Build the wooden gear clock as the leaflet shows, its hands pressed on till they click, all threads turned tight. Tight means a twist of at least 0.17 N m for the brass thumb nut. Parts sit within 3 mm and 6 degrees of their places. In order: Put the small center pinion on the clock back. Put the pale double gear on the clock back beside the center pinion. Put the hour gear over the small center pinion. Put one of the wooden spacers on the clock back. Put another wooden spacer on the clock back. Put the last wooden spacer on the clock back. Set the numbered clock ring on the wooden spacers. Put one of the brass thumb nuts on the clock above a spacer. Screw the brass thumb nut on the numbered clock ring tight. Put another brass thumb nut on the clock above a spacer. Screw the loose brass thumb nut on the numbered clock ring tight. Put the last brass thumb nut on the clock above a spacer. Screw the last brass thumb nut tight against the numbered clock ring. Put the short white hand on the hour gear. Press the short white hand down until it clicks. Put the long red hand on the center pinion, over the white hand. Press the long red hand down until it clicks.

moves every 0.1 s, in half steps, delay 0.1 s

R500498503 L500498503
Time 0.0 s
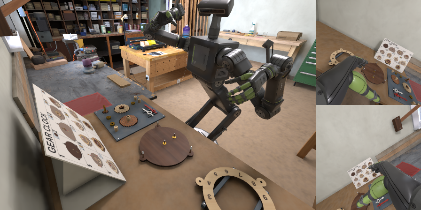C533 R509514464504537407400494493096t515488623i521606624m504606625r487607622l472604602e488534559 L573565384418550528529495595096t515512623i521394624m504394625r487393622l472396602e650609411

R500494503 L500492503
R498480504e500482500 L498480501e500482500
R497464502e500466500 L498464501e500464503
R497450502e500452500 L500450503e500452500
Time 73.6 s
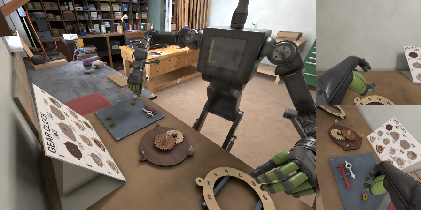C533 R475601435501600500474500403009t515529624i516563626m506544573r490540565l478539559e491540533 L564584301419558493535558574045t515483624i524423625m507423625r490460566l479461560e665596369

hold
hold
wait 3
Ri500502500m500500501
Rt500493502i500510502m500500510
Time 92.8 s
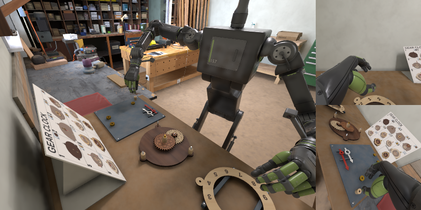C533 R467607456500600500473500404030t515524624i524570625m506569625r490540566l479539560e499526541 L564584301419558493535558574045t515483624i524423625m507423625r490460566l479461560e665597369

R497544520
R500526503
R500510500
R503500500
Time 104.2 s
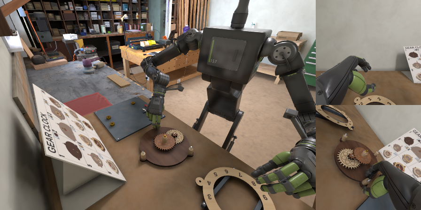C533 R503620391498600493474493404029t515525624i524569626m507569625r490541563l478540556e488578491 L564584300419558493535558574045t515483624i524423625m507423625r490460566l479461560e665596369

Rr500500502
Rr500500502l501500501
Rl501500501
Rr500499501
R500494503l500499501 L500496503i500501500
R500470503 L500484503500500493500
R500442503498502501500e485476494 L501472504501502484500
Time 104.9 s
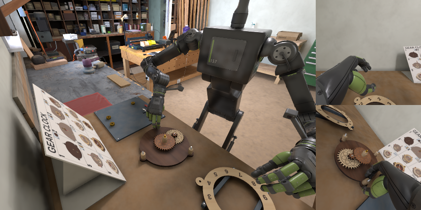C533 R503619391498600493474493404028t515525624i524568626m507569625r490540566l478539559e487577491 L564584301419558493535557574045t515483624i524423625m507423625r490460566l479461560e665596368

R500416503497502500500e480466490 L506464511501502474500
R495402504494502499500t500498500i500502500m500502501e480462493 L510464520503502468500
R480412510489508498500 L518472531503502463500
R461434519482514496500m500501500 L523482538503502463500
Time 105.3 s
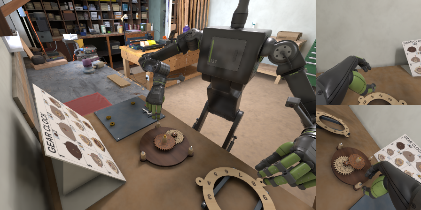C533 R502604391498600490473490404029t515525624i524568626m507569625r490540566l478539559e484571490 L565578302430571495545550574045t515483624i524424625m507423625r490460566l479461560e665591363

R445458526476518495500 L525490544503502463500
R435474530474522495500 L526492545501504462500
R431484531471524494500 L525496544501504462500
R430486530468522494500 L523500541503502463500
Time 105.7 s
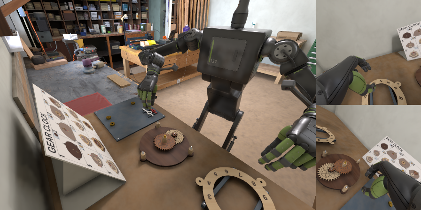C533 R489593395498596472458474413032t515523624i524570626m507570625r490540566l478539559e484566506 L572577312455589497559532574045t515483624i524424625m507423625r490460566l479461560e670580355

R427486529469522495500 L520506537503502463500
R427486529471524494500 L519514533503504463500
R429486528471524494500 L520534530503504468500
R430486530469524495500 L520558530503502473500
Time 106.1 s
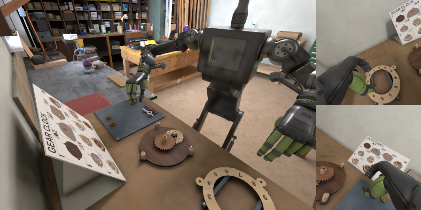C533 R474590401496588452443459429032t515523624i524570626m507570625r490540566l478539559e488562519 L578580319480598499566514573045t515483624i524424625m507423625r490460566l479461560e669574350

R430488530469524495500 L514582522500500480500
R431486528471522494500e519508526 L506596511501500484500
R430486527471522494500e521520519 L500598503500502487500
R430486527469524495500e526536511 L500588500500502490500
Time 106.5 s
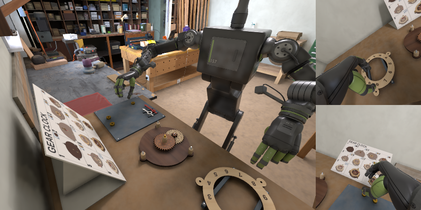C533 R458587406490575435431448450032t515523624i524570626m507570625r490540566l478539559e492564526 L580599323495600500568504573045t515483624i524424625m507423625r490460566l479461560e671579354

R432488526471524494500e529552506 L500564500500500493500
R437488526472522496500e530558497 L501540502501500494500
R449490522478518497500 L501518502
R465494516486514498500
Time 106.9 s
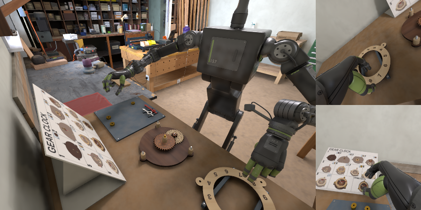C533 R443584411481561423423442473032t515523624i524570626m507570625r490540566l478539559e498574526 L580611323500600500569500573045t515483624i524424625m507423625r490460566l479461560e670582356

R483496507492506499500
R497496502497502500500 L503498500
hold
hold
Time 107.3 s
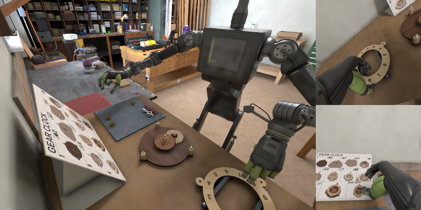C533 R440583412479557421421442479032t515523624i524570626m507570625r490540566l478539559e499576525 L580612322500600500569500573045t515483624i524424625m507423625r490460566l479461560e670582356

L501498502
R503498500
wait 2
R503496500 L503498500
R504496499
hold
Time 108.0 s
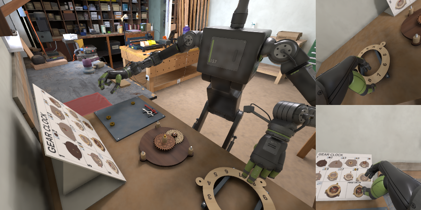C533 R440583412478558421421442479032t515523624i524570626m507570625r490540566l478539559e499576525 L580612323500600500569500573045t515483624i524424625m507423625r490460566l479461560e670582356

L503500500
hold
L503498500
L501500502
L500508503
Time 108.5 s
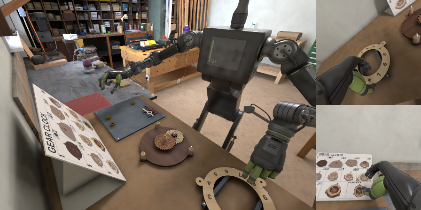C533 R440583412478558421421442479032t515523624i524570626m507570625r490540566l478539559e499576525 L580612322500600500569500573045t515483624i524424625m507423625r490460566l479461560e670582357

L498516501
L498520501
L500524503497498500500
L501530502
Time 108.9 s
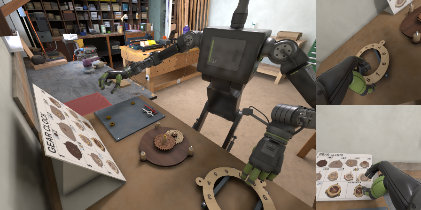C533 R440583412478558421421442479032t515523624i524570626m507570625r490540566l478539559e499576525 L580615322500600500569500573045t515483624i524424625m507423625r490460566l479461560e670583357

L503528500500500500500
L503520500
L503512500
hold
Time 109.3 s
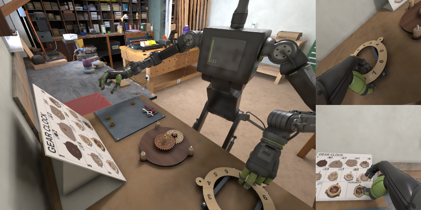C533 R440583412478558421421442479032t515523624i524570626m507570625r490540566l478539559e499576525 L580621323500600500568500573045t515483624i524424625m507423625r490460566l479461560e670585360

hold
Lt500495500i500505500m500504500
hold
L501498502t500495500i500505500m500504500
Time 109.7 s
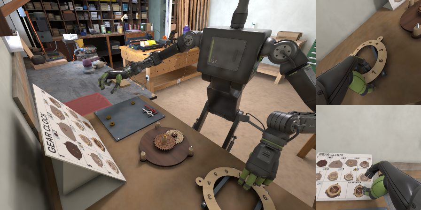C533 R440583412478558421421442479032t515523624i524570626m507570625r490540566l478539559e499576525 L580621322500600500568500573040t515480625i524427625m506425625r490460566l479461560e670585360

Lt500496500i500504500m500504500
Lt500496500i500504500m500504500
Lt500496500i500505500m500504500
Lt500495500i500505500m500504500
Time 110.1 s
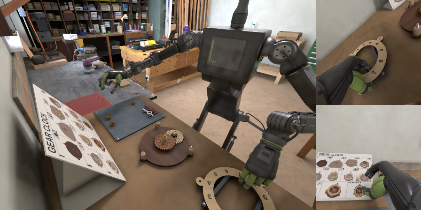C533 R440583412478558421421442479032t515523624i524570626m507570625r490540566l478539559e499576525 L580621323500600500568500573030t515476625i524431625m506430625r490460566l479461560e670585360

Lt500500499i500499500m500504500
Lt500492498i499503499m500502499
Lt502478494i498510497m499508497r500499498l500500498
Lt503467488i498516495m499513494r500500497l501500497
Lt504466486i498518494m499516493
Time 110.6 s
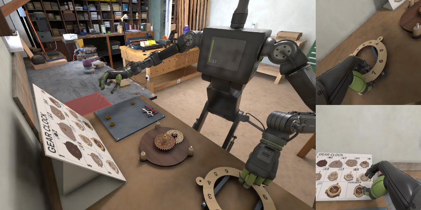C533 R440583412478558421421442479032t515523624i524570626m507570625r490540566l478539559e499576525 L580621323500600500568500573026t515473624i523433625m506432625r490460564l478461558e670585360

Lr500500497l501499497
Li498519494r500500497
Ll500500498
Lr500499497l500500498
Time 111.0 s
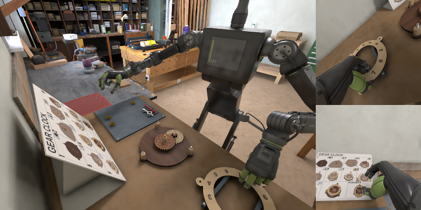C533 R440583412478558421421442479032t515523624i524570626m507570625r490540566l478539559e499576525 L580621323500600500568500573025t515472624i524433625m506432625r490460561l479460555e670585360

hold
L501494502r500499497l500499498
L500476503500506500500
L496454505500512500500
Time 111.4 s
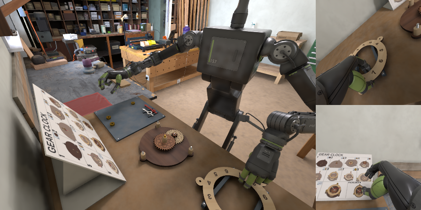C533 R440583412478558421421442479032t515523624i524570626m507570625r490540566l478539559e499576525 L580621323500600500569500573025t515472624i524433625m506432625r490459558l478459553e670585359

L485436514500520500500r500499499l500499499
L469428525500528500500
L448444544500532500500
L431466558500532503500t503467487r500499499
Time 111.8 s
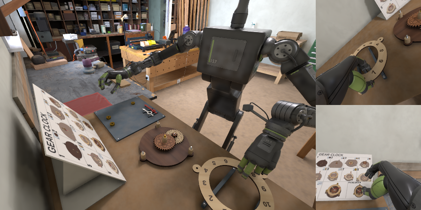C533 R440583412478558421421442479032t515523624i524570626m507570625r490540566l478539559e499576525 L576610325501600500578500563025t515472624i524433625m506432625r490458557l478458551e668581355

L423484564501532502500
L422494565501530502500
L422498565501528502500
L422498565500528503500
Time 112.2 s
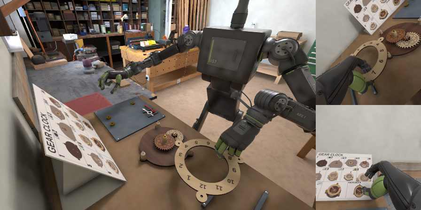C533 R440583412478558421421442479032t515523624i524570626m507570625r490540566l478539559e499576525 L558606340500600500591500540025t515472624i524433625m506432625r490457556l478458551e649586352

L422498565498530501500
L423498567500530500500
L423498567501528502500
L426500562501528502500
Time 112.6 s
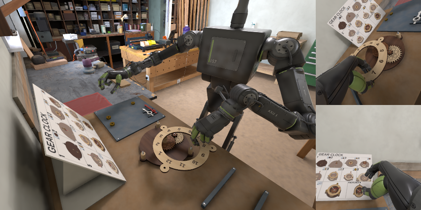C533 R440583412478558421421442479032t515523624i524570626m507570625r490540566l478539559e499576525 L541606354501600500598499519025t515472624i524433625m506432625r490457556l478458551e632589352

L451506541500528503500
L478510521500528503500
L498510507501522502500
L503506500502514503500
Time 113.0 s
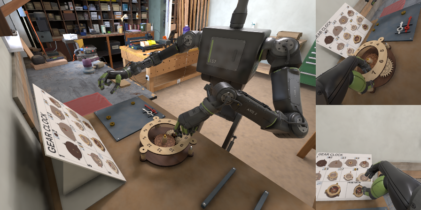C533 R440583412478558421421442479032t515523624i524570626m507570625r490540566l478539559e499576525 L532608362500600499600500499025t515472624i524433625m506432625r490457556l478458551e625588353

hold
L502500499
hold
hold
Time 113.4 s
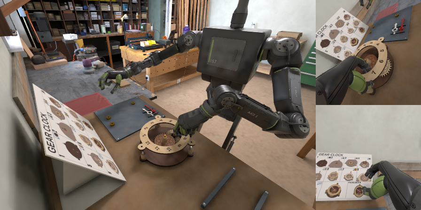C533 R440583412478558421421442479032t515523624i524570626m507570625r490540566l478539559e499576525 L532609362500600500600500495025t515472624i524433625m506432625r490457556l478458551e626589353

hold
hold
L504498499
L506498501
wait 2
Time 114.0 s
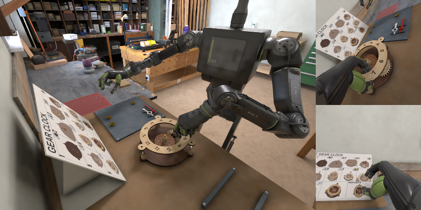C533 R440583412478558421421442479032t515523624i524570626m507570625r490540566l478539559e499576525 L532609362500600500600500495025t515472624i524433625m507432625r490457556l478458551e626589353

Lt505467486m500517493
hold
L503500498
L504506499
L504510499500500503500
L504510499
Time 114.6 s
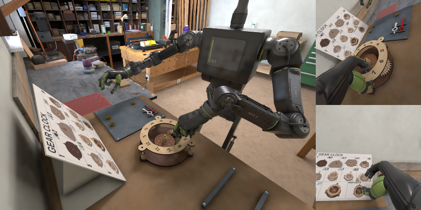C533 R440583412478558421421442479032t515523624i524570626m507570625r490540566l478539559e499576525 L532610362499600500600501495025t515472624i525433625m508432625r490457556l478458551e627589353

L506508498500498503500
L506508498500498503500
L504506499500498503500
hold
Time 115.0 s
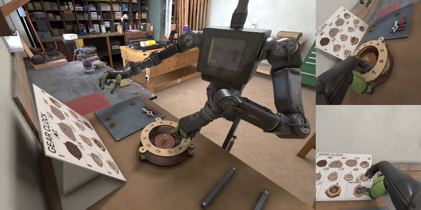C533 R440583412478558421421442479032t515523624i524570626m507570625r490540566l478539559e499576525 L533612361498600500600502496025t515472624i525433625m508432625r490457556l478458551e629590354

hold
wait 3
L501500502
L500502500501500502500t505467486m498517493
L501504502
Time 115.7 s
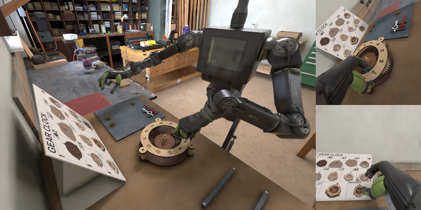C533 R440583412478558421421442479032t515523624i524570626m507570625r490540566l478539559e499576525 L532613362497600500600503497025t515472624i525433625m507432625r490457556l478458551e629591355

L503502500500500503500
L503502500
L503502500
L503506500
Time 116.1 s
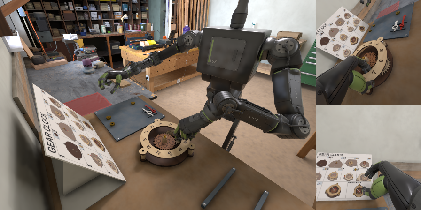C533 R440583412478558421421442479032t515523624i524570626m507570625r490540566l478539559e499576525 L532614362496600500600504497025t516472624i524433625m507432625r490457556l478458551e630591355

L503508500
L503508500
L503506500
L503506500
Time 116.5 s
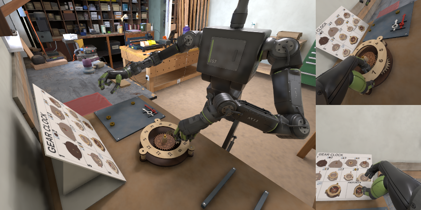C533 R440583412478558421421442479032t515523624i524570626m507570625r490540566l478539559e499576525 L532616362496600500600504496025t516472624i524433625m507432625r490457556l478458551e630592356

L503506500
L503498500500500500500
hold
hold
hold
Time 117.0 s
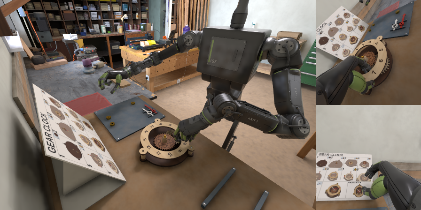C533 R440583412478558421421442479032t515523624i524570626m507570625r490540566l478539559e499576525 L532616362496600500600504496025t516473624i524433625m507433624r490457556l478458551e630592356

hold
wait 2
L503496500500500497500
L503494500499502496500
L502492499498502494500
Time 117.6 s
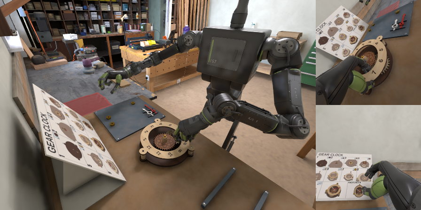C533 R440583412478558421421442479032t515523624i524570626m507570625r490540566l478539559e499576525 L532615362497600500600503496025t516473624i524433625m507433624r490457556l478458551e630591355

L503492500497502492500
L503492500497502492500
L503492500498502494500
L503496500499502496500
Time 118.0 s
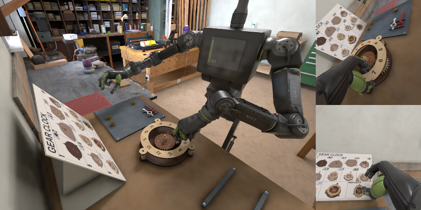C533 R440583412478558421421442479032t515523624i524570626m507570625r490540566l478539559e499576525 L532614362502600498600498494025t517473624i524433625m507433624r490457556l478458551e627590354

L503504500
L503508500
L503508500
L503508500
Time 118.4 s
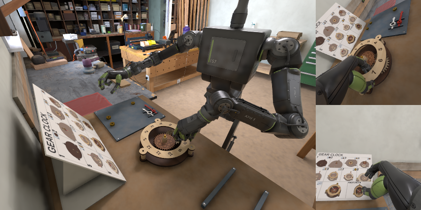C533 R440583412478558421421442479032t515523624i524570626m507570625r490540566l478539559e499576525 L532615362503600498600497494025t517473624i524433625m507433624r490457556l478458551e627590354

L504506499i497519493m499515494
L502502499t502474488i498514495m499512496
Lt500488495i498511496
Li498512496
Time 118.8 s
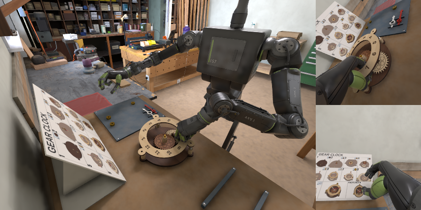C533 R440583412478558421421442479032t515523624i524570626m507570625r490540566l478539559e499576525 L532617361503600498600497494000t518451617i523444623m506448619r490457556l478458551e627590355

Lt501487494i498513495m500504499
Lt501485493i498513495m500504499
L504496502498500501500t501484493i498514495m500504499
L506496501494502502500m500504499
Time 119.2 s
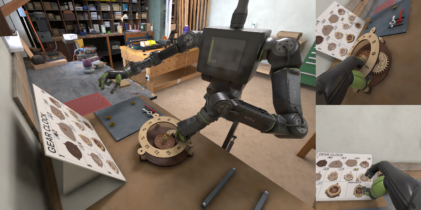C533 R440583412478558421421442479032t515523624i524570626m507570625r490540566l478539559e499576525 L532617361503600498600497494000t517452619i523444623m506450620r490457556l478458551e627591355

L507500500491504502500t502483492i497515494m500505498
L506502498492504503500t502482491i496515494
L506504498492502503500m499505498
L507506500492502503500i497516494
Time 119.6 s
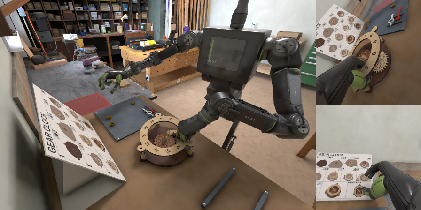C533 R440583412478558421421442479032t515523624i524570626m507570625r490540566l478539559e499576525 L533617361501600491600499492000t517452619i523445624m506451620r490457556l478458551e629591355

L506506501494502502500i497517493
L504506499494502502500t502481491m500504498
L504506499494502502500i494515493m500505498
L506506498495502504500
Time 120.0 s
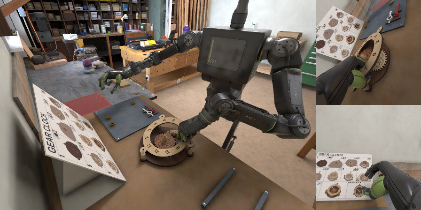C533 R440583412478558421421442479032t515523624i524570626m507570625r490540566l478539559e499576525 L533619361499599486600500491000t516449619i525448624m505452620r490457556l478458551e630592355

Lt504483491i495516493m500506497
Li497518492
L503498500i500520491
Li500521490m500504498
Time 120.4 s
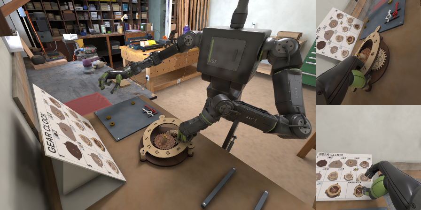C533 R440583412478558421421442479032t515523624i524570626m507570625r490540566l478539559e499576525 L534620360497599485600501490000t516450619i522446625m505453620r490457556l478458551e631592355

Lt505483491i497518491m500504498
Lt502492496i499509496m500502499
Lt500501500i499499500m501500500
Lt500502500i499497500m500498500
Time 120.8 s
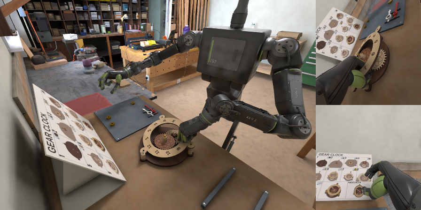C533 R440583412478558421421442479032t515523624i524570626m507570625r490540566l478539559e499576525 L534620361498599485600501490000t516450619i523445625m505453620r490457556l478458551e631592355

Lt499500500i499501500m500499500
Lt499502500i499500500m500498500
L502496499
L500494500t499512503i500495499m500490503r500500503l501502502
L500494500t499515505i501498500m501488505r500501504l500501503
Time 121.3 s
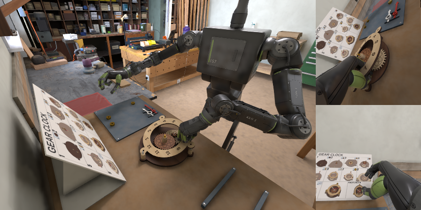C533 R440583412478558421421442479032t515523624i524570626m507570625r490540566l478539559e499576525 L534619361498599486600501490000t516451619i522443626m505452620r490457556l478458551e631592355

L501492502t498521505i501495500m501482505r500503505l501502503
L503492500t499509502i501498500m501494502r500502506l501501505
L503492500t500507501i501495500m501495501
L502492499t500501500i500498500m500499500r500499503l500500503
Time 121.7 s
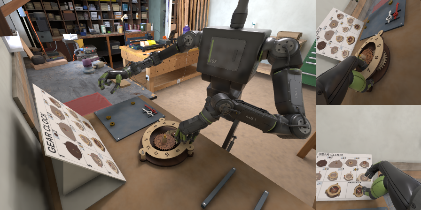C533 R440583412478558421421442479032t515523624i524570626m507570625r490540566l478539559e499576525 L533618361498599486600501490018t515469624i523438625m506436625r490460563l479461557e631591355

L500492500t500505500i500495500m500496500r500500502l500500502
L500492500t500501500i500499500m500499500
L500492500t500505500i500495500m500495500
L501492502t500502500i500498500m500498500
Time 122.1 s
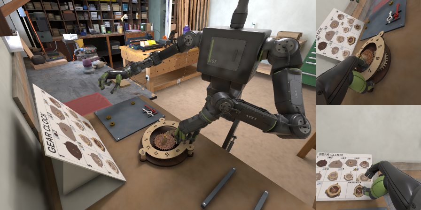C533 R440583412478558421421442479032t515523624i524570626m507570625r490540566l478539559e499576525 L533617360498599486600501490025t515473624i524433625m506433625r490460566l479461559e630591355

L501492502t500506500i500494500m500495500
L500492500t500502500i500498500m500498500
L500492500t500506500i500495500m500494500
L503492500t500502500i500499500m500498500
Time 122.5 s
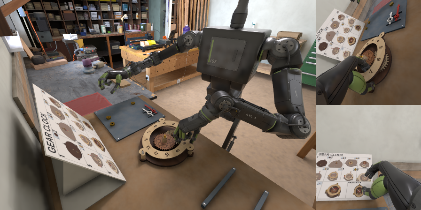C533 R440583412478558421421442479032t515523624i524570626m507570625r490540566l478539559e499576525 L533616361498599485600501490034t515477624i524429625m506429625r490460566l479461559e629591354

L503490500t500506500i500494500m500495500
L503490500t500502500i500498500m500499500
L503492500t500505500i500495500m500495500
L503492500
